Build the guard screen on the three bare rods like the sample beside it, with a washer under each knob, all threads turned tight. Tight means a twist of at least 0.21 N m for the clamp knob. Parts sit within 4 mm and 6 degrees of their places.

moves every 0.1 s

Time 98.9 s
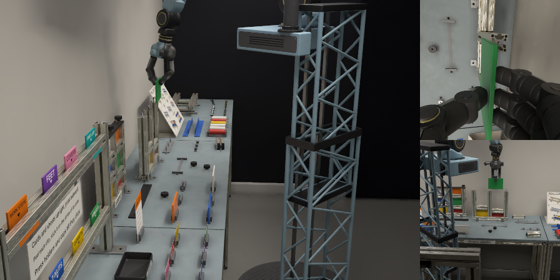C517 R438612848481598501402481506001t500486676i530511678m500511678r470511679e499440825

R473504520501500498500e484516496
R478508514
R487513506
R495513501
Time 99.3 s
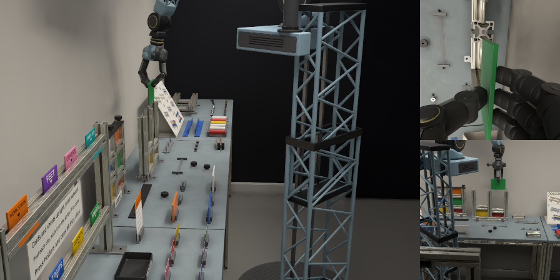C517 R429616853483599502402483506001t500486676i530511678m500511678r470511678e493447825

R499511500
R501509500
R501509500
R501509500
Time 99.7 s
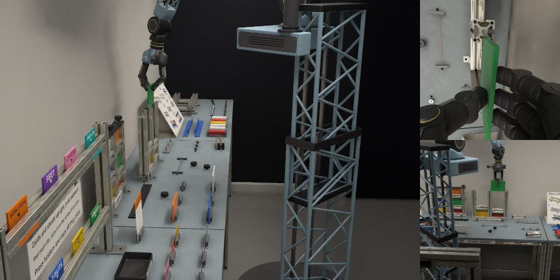C517 R430620853483598502402483506001t500487676i530512678m500511678r470511678e491450826

R501509500
R500506499
R500504498
hold
hold
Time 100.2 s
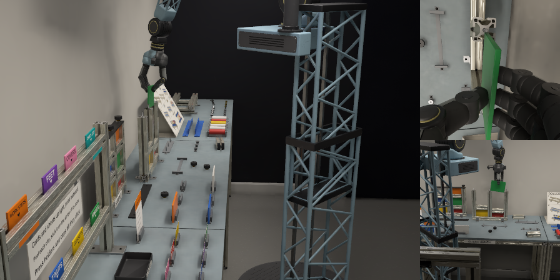C517 R430621854483598502402482506001t500488675i530512678m500512678r470511678e491452827

R499496497
R500489497
R500482499
R502478500
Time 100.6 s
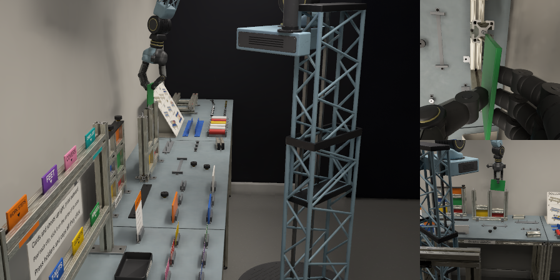C517 R429617853483598502402483506001t500487675i530513679m500512678r470511678e492449825

R507479500
R514484498
R521492488i500492497m500494497
R525499479499500501500
